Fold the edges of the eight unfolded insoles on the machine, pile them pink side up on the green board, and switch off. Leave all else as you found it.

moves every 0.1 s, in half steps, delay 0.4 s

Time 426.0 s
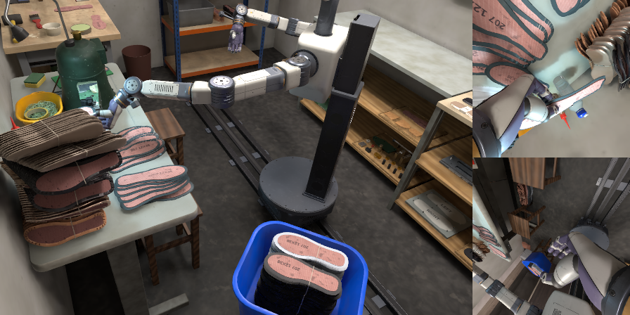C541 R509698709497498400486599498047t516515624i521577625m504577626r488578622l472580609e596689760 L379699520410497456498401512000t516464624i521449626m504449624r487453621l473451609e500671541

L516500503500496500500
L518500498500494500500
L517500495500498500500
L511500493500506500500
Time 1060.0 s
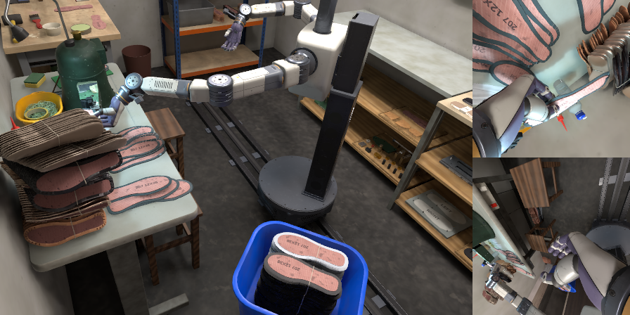C541 R499696712463498407486599504047t515516624i521578626m504577625r488578622l472580609e603665767 L382700522414496448497401513000t517463624i521449626m504449624r488452622l472451609e500671541

L498500499500524500500
L495500496500530500500
L491500495500534500500
L491500497500534500500
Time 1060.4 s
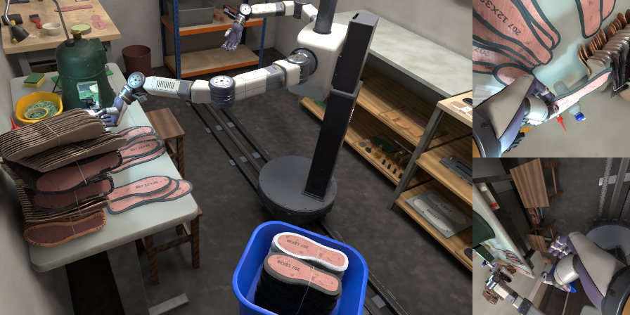C541 R499696712463498407486599503047t515516624i521578626m504577625r488578622l472580609e603665767 L384699522414496449497401512000t516464624i521449625m504449624r488452622l472451609e502671538

L492498499500532500500
L495498502500528500500
L499498504500524500500
L502500507499522502500
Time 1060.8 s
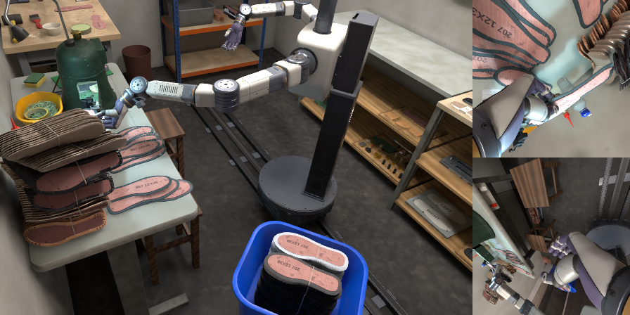C541 R499696712463498407486599503047t515516624i521578626m504577625r488578622l472580609e603665767 L383700521406496466499401512000t516464624i521449625m504449624r488452622l472451609e507671531

L503500510499522502500
L502500513500520500500
L503498516500518500500
L505498521500516500500
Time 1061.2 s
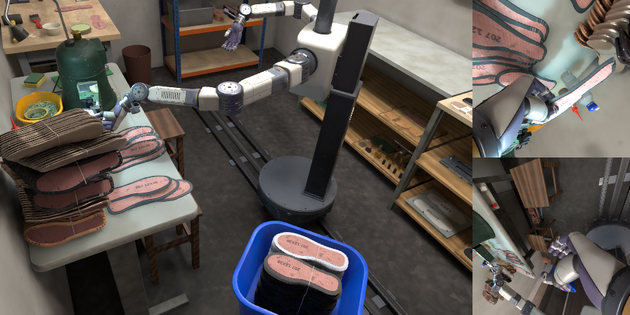C541 R499696712463498407486599504047t515516624i521578626m504577625r488578622l472580609e603665767 L382699521401496483502401512000t515464624i521450625m504449624r488452622l472451609e510671528

L506498525498516499500
L505496529498516499500
L502498530500516500500
L503498527500516500500
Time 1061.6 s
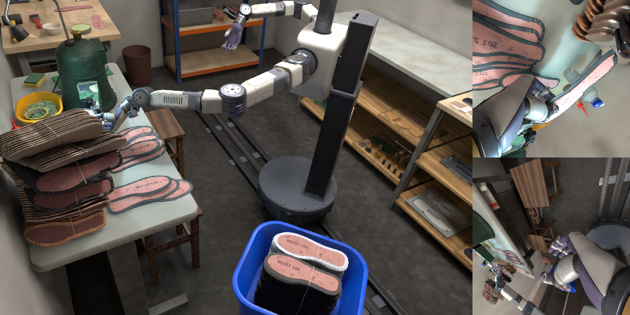C541 R499696712463498407486599504047t515516624i521578626m504577625r488578622l472580609e603665767 L382700522400496494503401512000t516464624i521449625m504449624r488452622l472451609e511671526

L502498530500516500500t494485495i499511496m501502499r501504498
L501498532500518500500
L502498530500518500500
L502498530500518500500
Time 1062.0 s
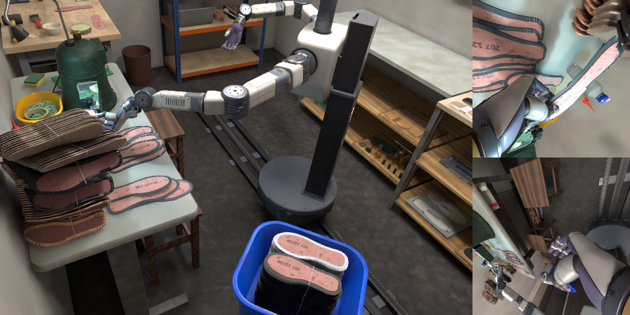C541 R499696712463498407486599504047t515516624i521578626m504577625r488578622l472580609e603665767 L384699524400496504504401512000t517464624i521449625m504449624r488452622l472451609e514671523

L501498532500518500500
L501498534500518500500
L503498535500516500500
L501498532500518500500
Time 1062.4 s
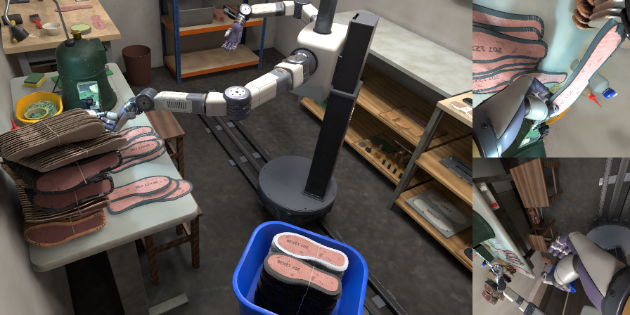C541 R499696712463498407486599504047t515516624i521578626m504577625r488578622l472580609e603665767 L386699527401496514506401511000t517463625i522448626m505449624r488452622l472451609e516671521

L501500532500518500500
L501500534500516500500
L502500537500514500500
L501498532500514500500
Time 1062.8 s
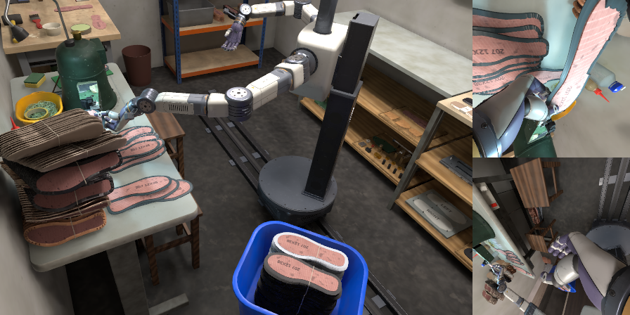C541 R499696712463498407486599504047t515516624i521578626m504577625r488578622l472580609e603665767 L387699529403496522507401511000t516463625i522449626m505449624r488452622l472451609e517671520

L500500530500516500500
L501500528500514500500
L504502531501514498500t498487495m500505498r499499500
L506500532501514498500
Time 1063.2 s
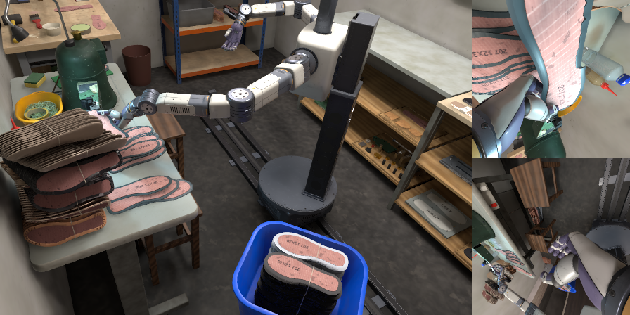C541 R499696712463498407486599504047t515516624i521578626m504577625r488578622l472580609e603665767 L389699533405496532508401510000t514463624i522449626m505449624r488454621l472451609e518671519

L508500532500516500500
L507500534500516500500t500487496m500506497
L506498532500516500500
L507498534500518500500
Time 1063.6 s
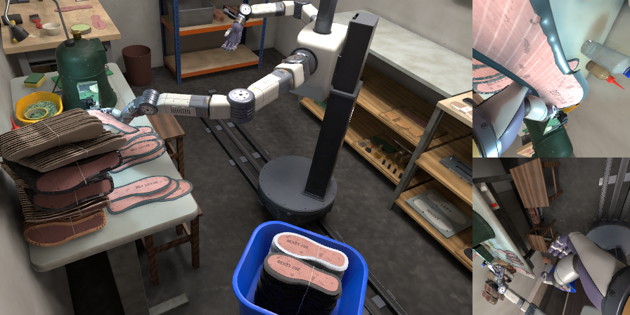C541 R499696712463498407486599504047t515516624i521578626m504577625r488578622l472580609e603665767 L390699536408496539509401509000t513462624i522450626m505447625r488455620l472451609e519671519

L509500529498518499500
L514502509498516499500t504493498i498508497m500503499
L514500503501514498500t505493498
L515500505501512498500
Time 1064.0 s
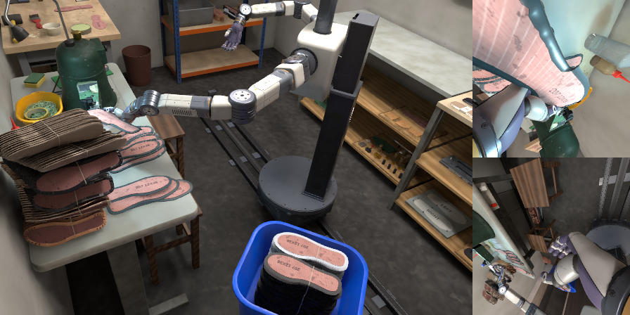C541 R499696712463498407486599504047t515516624i521578626m504577625r488578622l472580609e603665767 L392699539411495545510401508000t512462624i522450625m505448624r488454620l472451609e519671518

L515500512500510500500t505491497
L516500514500510500500
L516500510500510500500
Lt506491498
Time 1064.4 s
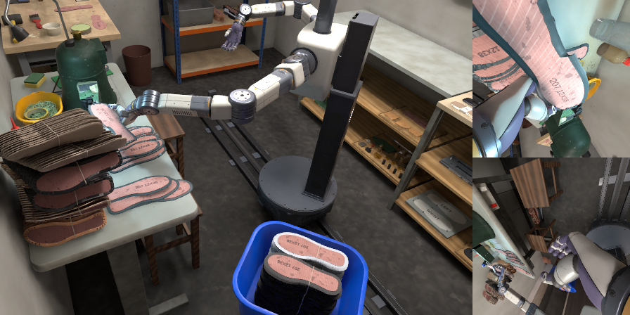C541 R499696712463498407486599504047t515516624i521578626m504577625r488578622l472580609e603665767 L395699544417496556510401507000t511463624i521451625m504449624r488454620l472451609e520672518

L504500501
hold
hold
hold
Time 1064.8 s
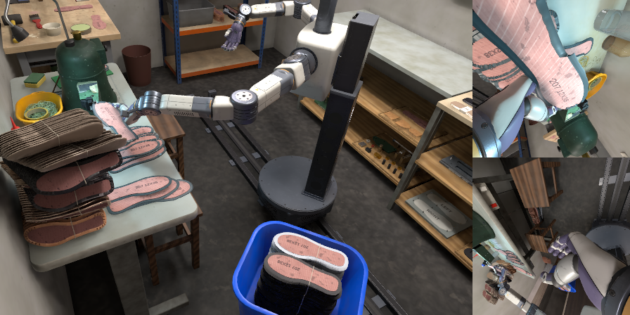C541 R499696712463498407486599503047t515516624i521578626m504577625r488578622l472580609e603665767 L398699546421496561510401507000t512463624i521451625m505449624r488454620l472451609e521671516

Lt506490497
R502500501500498500500 L510500497
R503500499500496500500 L526500492
R505500498500494500500 L544498490
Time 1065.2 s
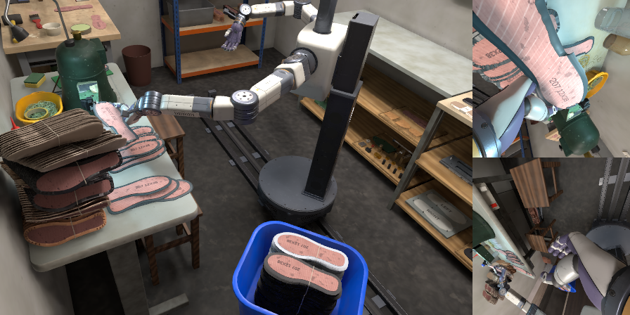C541 R499696712463498407486599503047t515516624i521578626m504577625r488578622l472580609e603665767 L398699546421496561510401507000t512463624i521451625m505450624r488454620l472451609e521671516

R508500496500494500500 L559494495
R508500496500494500500 L568492505
R507500498500494500500 L576490514
R505500498500494500500 L581488524500502500500
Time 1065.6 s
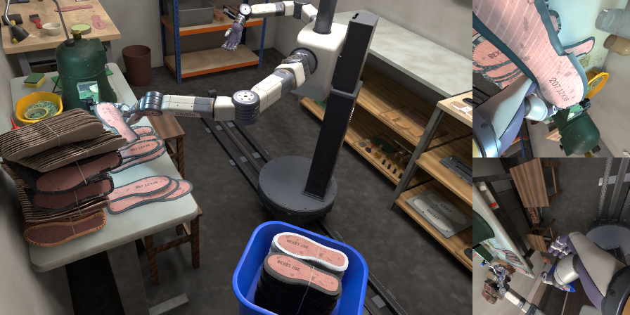C541 R499697712464498407486599503047t515516624i521578626m504577625r488578622l472580609e603665767 L400699546421496561510401507000t513463624i521450625m505450624r488454620l472451609e523671515

R505500498500494500500 L583490535500506500500t506490497
R506500496500494500500 L582488552500514500500t507489497e554478479
R505500498500494500500e496492499 L578490574500522500500t506490497e541488485
R505500498500494500500 L575488594500530500500t506488496i499509496m500501498
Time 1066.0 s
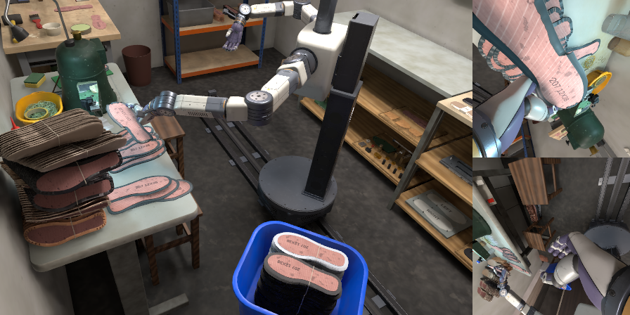C541 R501697712469498405486599503047t515516624i521578626m504577625r488578622l472580609e602665767 L415698547421496561510401507000t513463624i521450625m505450624r488454620l472451609e539663506

R505500498500494500500 L574490604500534500500t506487495i499510496m500502498
R508502496500492500500 L575490607500536500500t505485495i499511495
R508500496500492500500 L575488607500538500500t505487495
R505498498500494500500 L577490607500538500500t504492498i498510496m500501500
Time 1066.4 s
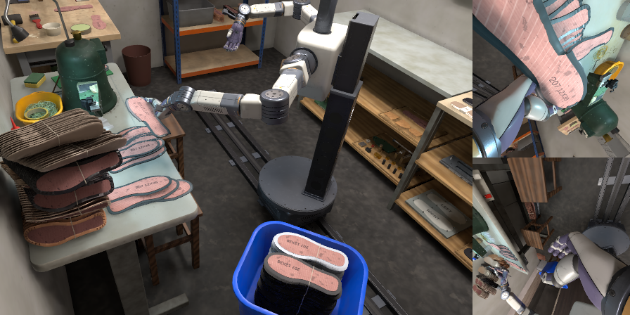C541 R502697711472498404486599502047t515516624i521578626m504577625r488578622l472580609e602665766 L430696556426496567511401506000t514463624i521450625m505450624r488454620l472451609e546660503

R505500498500494500500 L576492605500538500500t504491497i498511496
R507500498500494500500 L578494605500540500500t504492498i498510496
R507500498500494500500 L578494604500540500500t504490497i499511496
R507500498500494500500 L580494604500542500500t503491497i499508497m500498501
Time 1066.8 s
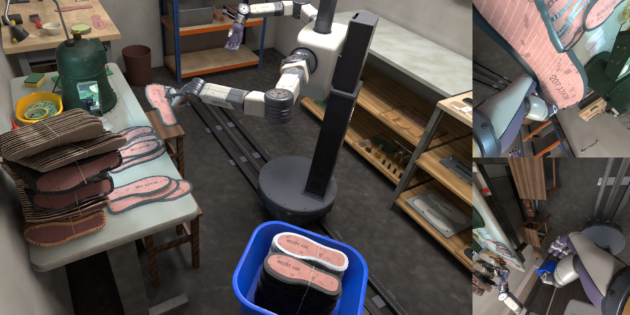C541 R503697710477498403486599501047t515516624i521578626m504577625r488578622l472580609e601665766 L448693581447496584512401503000t515461624i522449626m504451623r488454620l472451609e548659502

R507500498500494500500 L580496604500542500500t503491497i500506498r500499501
R505500498500494500500 L580498606500544500500t502494498i500505498m500497501
R504500499500494500500 L578500604500546500500t502493498
R507500498500494500500 L578500605500548500500t502494498
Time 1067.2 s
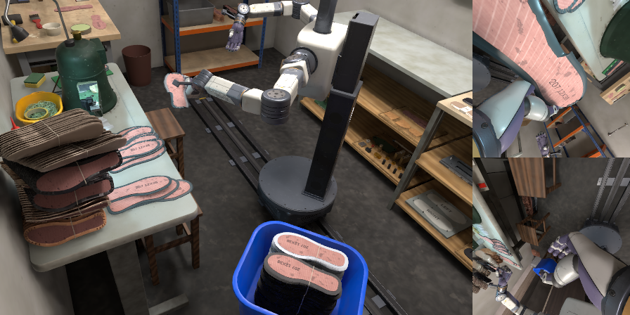C541 R505696710481498402486599501047t515516624i521578626m504577625r488578622l472580609e600665766 L464692602471496595512401500000t515463625i520451625m504451623r488454620l472451609e544661504

R507500498500494500500 L578502605500550500500t502493498
R507500498500494500500 L578504605500554500500i499504499e409532560
R506500500500492500500 L574508604500556500500t502492498e406534575
R506500500500494500500 L565510599500558500500e407538586
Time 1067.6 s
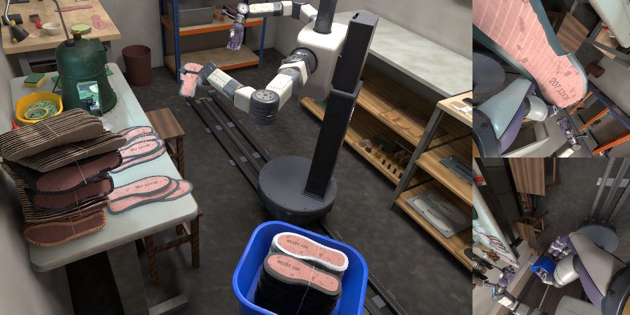C541 R506696709485498401486599500047t515516624i521578626m504577625r488578622l472580609e600665766 L479692621497496600512401496000t515464624i521451625m504448624r488453621l472451609e536664507

R507500498500494500500 L556514594500558500500e411542598
R507502498500494500500 L544516585500558500500t502495498i500507497e417536611
R505500498500494500500 L535518582500558500500e424534622
R504500499500494500500 L524516564500548500500e444522601
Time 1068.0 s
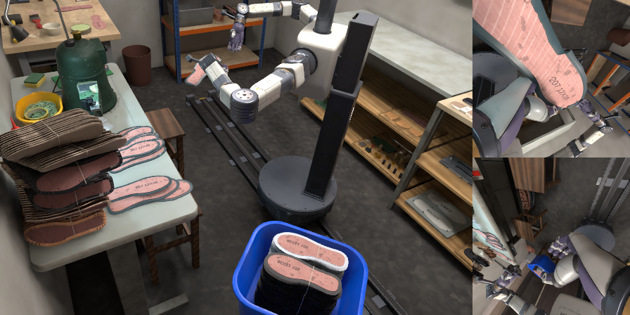C541 R508696709490498401486599500047t515516624i521578626m504577625r488578622l472580609e599665766 L498693644537496593510401492000t515463624i521450626m504448624r488453621l472451609e514673523

L513510536500528500500t502494499
Lt501495499
hold
hold
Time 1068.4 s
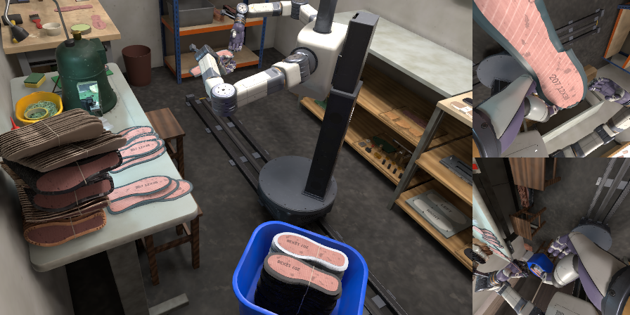C541 R509697709494498400486599499047t515516624i521578626m504577625r488578622l472580609e599666766 L508696660571496571505401489000t515463624i522450625m504448624r488453621l472451609e499680545

hold
hold
hold
R501500498 L498500499
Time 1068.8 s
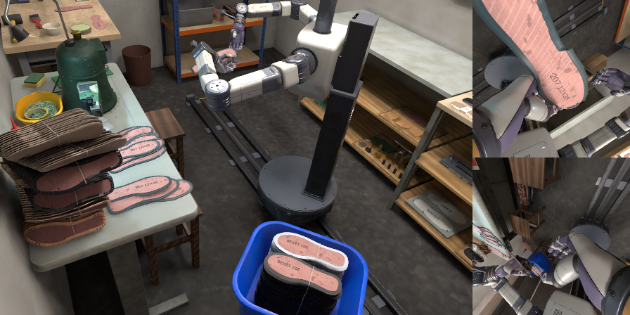C541 R510696709495498400486599499047t515516624i521578626m504577625r488578622l472580609e599666766 L509697662576496565504401488000t515463624i522450625m504448624r488453621l472451609e498680548

hold
hold
hold
hold
